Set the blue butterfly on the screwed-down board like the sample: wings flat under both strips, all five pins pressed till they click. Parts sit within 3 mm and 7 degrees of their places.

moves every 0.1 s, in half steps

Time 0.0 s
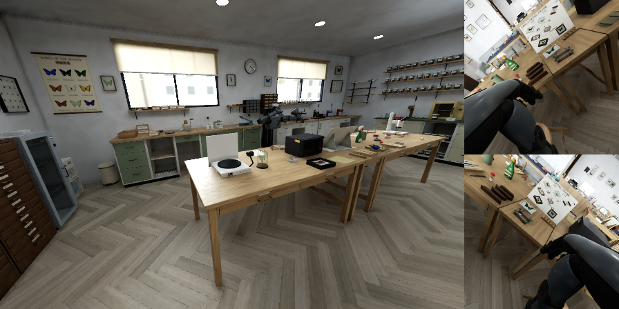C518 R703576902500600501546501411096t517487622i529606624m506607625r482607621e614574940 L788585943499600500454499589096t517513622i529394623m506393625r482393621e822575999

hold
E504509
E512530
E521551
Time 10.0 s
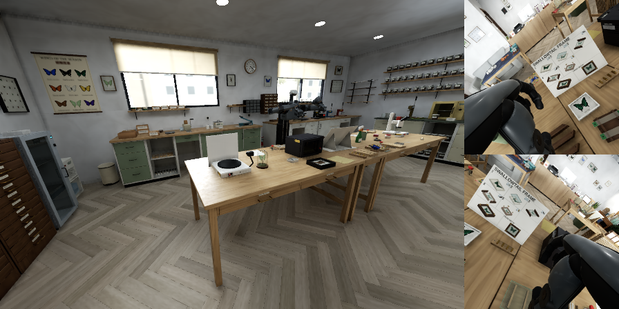C518 R730557802500600501525501403024t517517608i526572609m506544575r487540567e640530859 L821545835499600501461499592024t517483608i526428609m506456575r487460567e866529924

R475600498498512499500t500504499i499493498m500500499r500500499 L456594475t500496499i499508498m500500498r500500499
R475600498500512500500t500499500i500498500m500501500r500501500e484520523 L454596476t500500499i500502500m500500499r500499500
R477600499500512500500t500501500i500498500m500501500e488520519 L455596477498498499500t500498499i500502500
R477596499500512500500t501510498i499492497m500500498r500500498e491524516 L457596478t501489497i500508497m500500498r500500498
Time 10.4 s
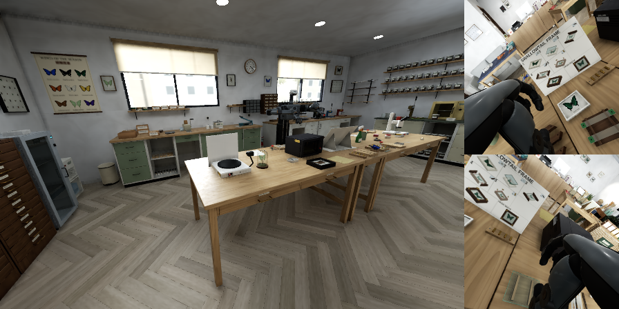C518 R724579802500600500517500401019t517521608i526569608m506544575r487541567e636534864 L811565830500600501460499592019t517479607i526431608m506456574r487459567e862538917

R477590499500510500500t500501500i500501500m500499500r500499500e493536517 L455596477500498500500t500499500i500500501m500500501r500501500
R483568499499508502500t500499500e495528511 L456596475i500496501
R489544500499506502500m500500501r500500501e498518506 L454596474t499504502r500500501
R496518500e498508504 L455596477
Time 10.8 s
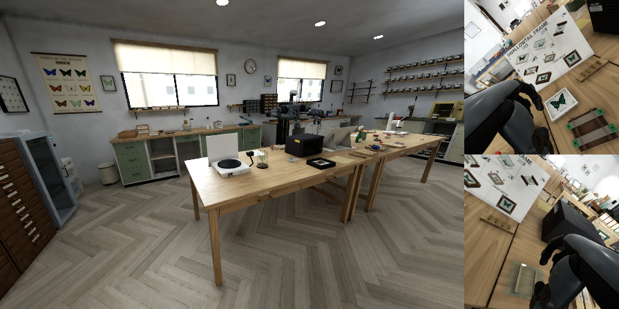C518 R720594802500600500511500401017t517523607i526569608m506543575r487540567e635540866 L802586824500600501459499591018t517477607i526430609m506456575r487460566e856548911

Ri500501501 L457596478497498501500
R500498500 L457594478
L455596477500498500500e459540474
L456596475500498500500e454538474
